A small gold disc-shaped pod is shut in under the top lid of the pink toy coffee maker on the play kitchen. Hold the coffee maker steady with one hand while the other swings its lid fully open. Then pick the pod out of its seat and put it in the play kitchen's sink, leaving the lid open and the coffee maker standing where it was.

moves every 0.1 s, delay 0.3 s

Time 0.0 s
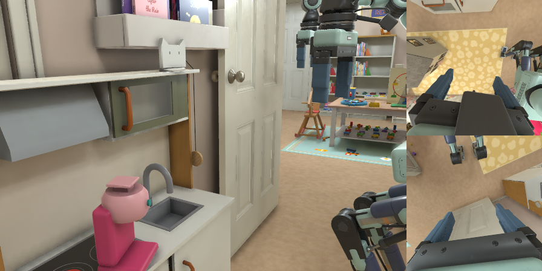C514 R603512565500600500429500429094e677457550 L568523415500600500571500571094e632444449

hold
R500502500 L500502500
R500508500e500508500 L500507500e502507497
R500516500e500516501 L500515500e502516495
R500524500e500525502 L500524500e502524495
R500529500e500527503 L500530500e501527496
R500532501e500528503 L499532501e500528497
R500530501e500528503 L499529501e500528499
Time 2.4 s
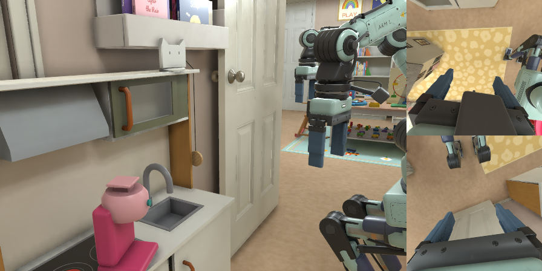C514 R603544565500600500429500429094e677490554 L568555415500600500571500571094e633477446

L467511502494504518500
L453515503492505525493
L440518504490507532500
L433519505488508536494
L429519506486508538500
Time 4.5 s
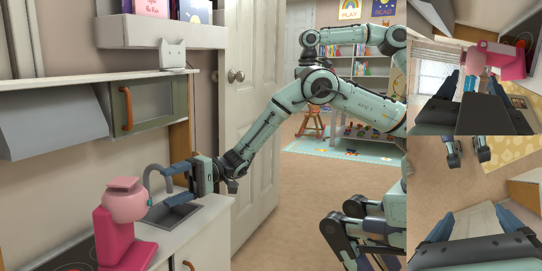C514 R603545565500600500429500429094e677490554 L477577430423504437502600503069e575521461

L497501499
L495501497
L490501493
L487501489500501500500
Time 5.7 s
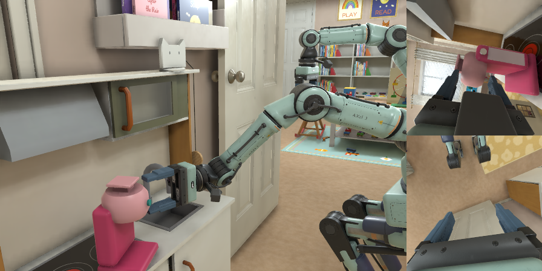C514 R603545565500600500429500429094e677490554 L467578425422500437500600500069e571530460

L498499497
L495499494
L493500492
L492500492
L492500493
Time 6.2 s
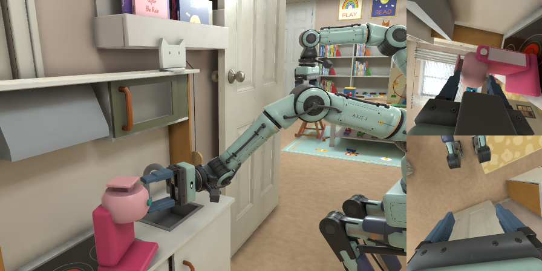C514 R603545565500600500429500429094e677490554 L467578424422500437500600500062e571531460

L493500495500501500500
L495499496
hold
hold
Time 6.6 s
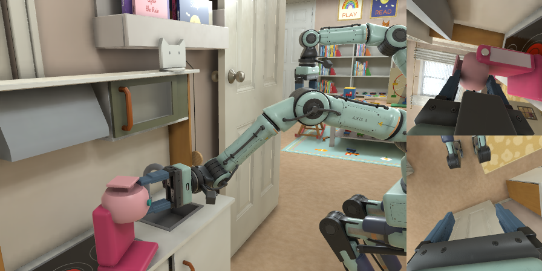C514 R603545565500600500429500429094e677490554 L464578422422500437500600500062e571533459

hold
L500500500500500500460
L500500500500500500460
L500501500501500500460
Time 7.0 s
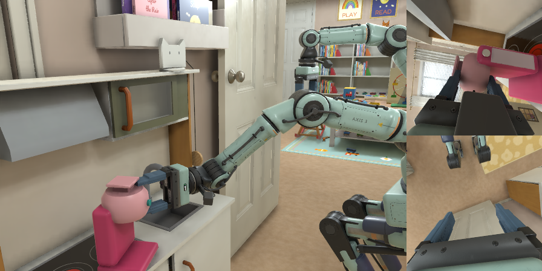C514 R603545565500600500429500429094e677490554 L463577421422500438500600500062e570534458

L500501500500500500490
L500500500500500500490
L500500500500500500490
hold
hold
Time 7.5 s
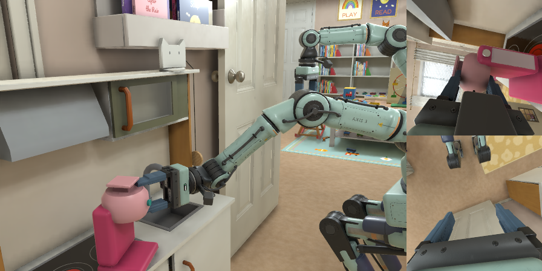C514 R603545565500600500429500429094e677490554 L463577421422500438500600500058e570534458

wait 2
L500499500
L500497500
L500493500500504500500
L501490501500510500500
L502490501500518501500
L503494501500525501500
L503498501500528501500
L503499501500530501500e508488470
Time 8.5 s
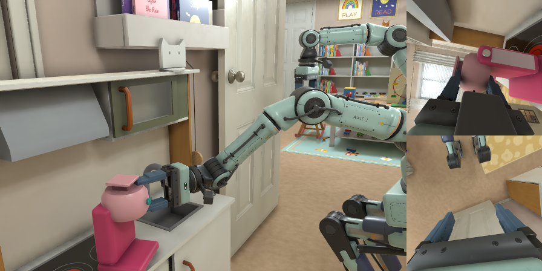C514 R603545565500600500429500429094e677490554 L463576421419501442501600500058e571531457

L502499502500530501500
L501499501499529501500
L501499501499527501500
L500499501499524500500
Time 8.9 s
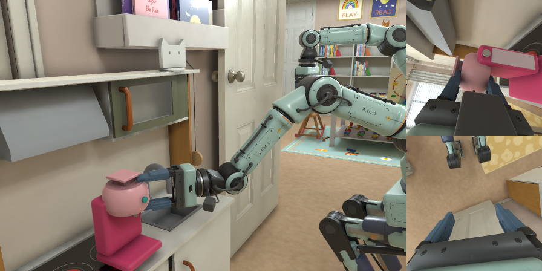C514 R603545565500600500429500429094e677490554 L464575422404500471500600501058e574524450

L500498501500518501500
L500499501500512501500
L500499500500506501500
hold
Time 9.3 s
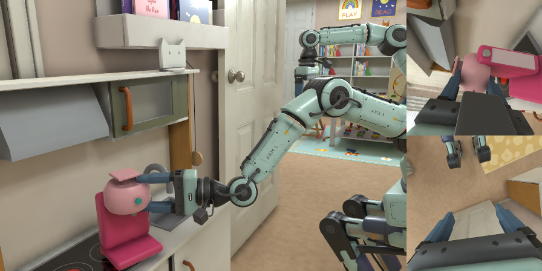C514 R603545565500600500429500429094e677489554 L465575422400500501500600500058e576525440

hold
hold
L500501500
L500504500
